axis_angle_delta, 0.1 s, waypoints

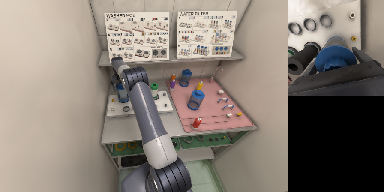R 695 -18 147, 0 0 -100, 24 97 0, 104. Base. Camera 16 119 738, 64 -30 -70, -43 -90 0

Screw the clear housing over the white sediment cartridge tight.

position: 0.0 0.0 0.0; rotation: 0.05 -0.02 -1.00 7.7; gripper: 8.5
base: 0.0 0.0 0.0
